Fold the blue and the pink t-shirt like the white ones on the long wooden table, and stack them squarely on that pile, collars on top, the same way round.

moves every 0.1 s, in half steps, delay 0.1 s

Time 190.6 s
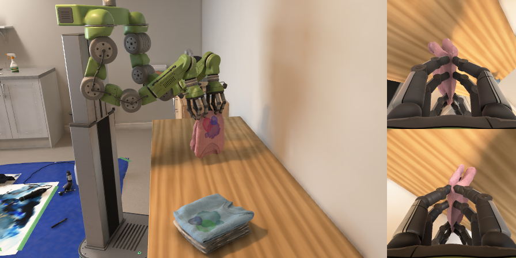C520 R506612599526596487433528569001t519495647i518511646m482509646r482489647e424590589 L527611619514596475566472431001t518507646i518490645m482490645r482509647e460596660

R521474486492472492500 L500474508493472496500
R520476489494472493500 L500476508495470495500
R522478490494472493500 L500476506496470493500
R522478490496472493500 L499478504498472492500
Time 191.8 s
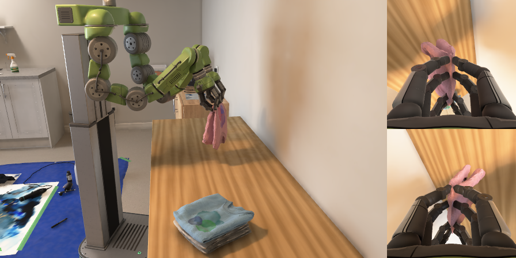C520 R523599595544590498412543521001t519495647i518511646m482509646r482489647e432588587 L529600623540590484588458479001t518507646i518490645m482490645r482509647e456598658

R520490497499478494500 L499486502499478494500
R520490497497480495500 L498488500501480496500
R518490497499482494500 L498490500501480496500
R516490498499484494500 L498490500499482496500
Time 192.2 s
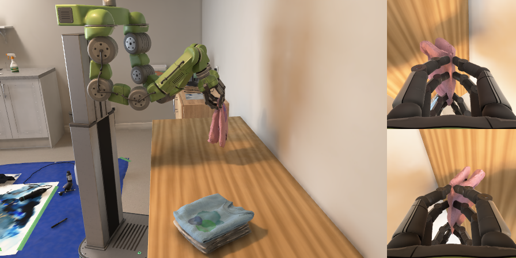C520 R528597595547588503412546507000t519495647i518511646m482509646r482489647e435587586 L530597624545589490589454492001t518507646i518490645m482490645r482509647e456598657

R508494498500490498500 L496492501499490496500
R501498498
hold
Re494484500 Le485474514
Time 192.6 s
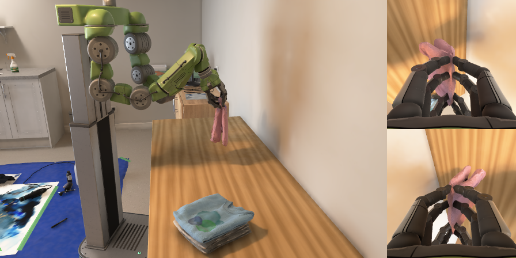C520 R529597595547588505412547503000t519495647i518511646m482509646r482490647e436586586 L530597624547588492588453496001t518507646i518490645m482490645r482509647e456598656

hold
hold
hold
hold
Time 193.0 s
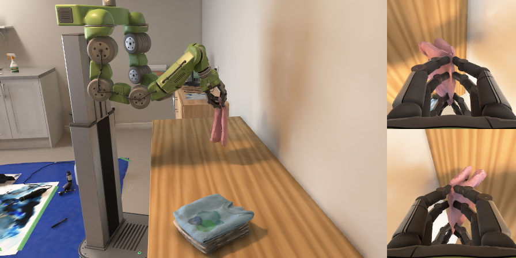C520 R529597595547588505412547504000t519495647i518511646m482509646r482490647e435585586 L530596625547588492588453496001t518507646i518490645m482490645r482509647e453595658

hold
L497500497
R497498497
R495498497
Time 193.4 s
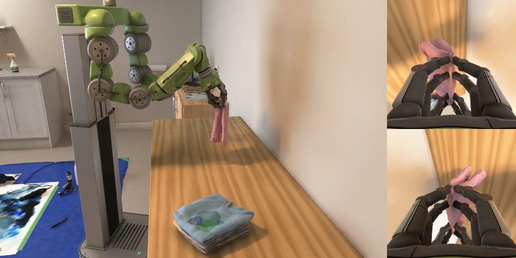C520 R529597595547588505412547504000t519495647i518511646m482509646r482490647e435585586 L530597624547588492588453496001t518507646i518490645m482490645r482509647e453595658

hold
L498500499
hold
hold
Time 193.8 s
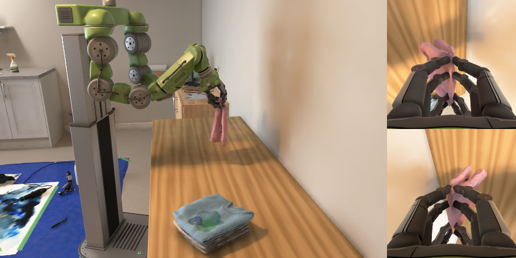C520 R529597595547588505412547504000t519495647i518511646m482509646r482490647e435585585 L530597624547588492588453496001t518507646i518490645m482490645r482509647e453595658

hold
hold
hold
hold
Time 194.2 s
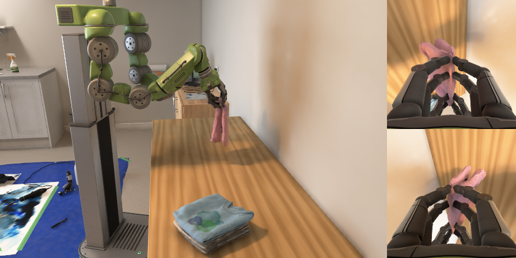C520 R529597595547588505412547504000t519495647i518511646m482509646r482490647e435585585 L530597624547588492588453496001t518507646i518490645m482490645r482509647e453595658

hold
hold
hold
hold
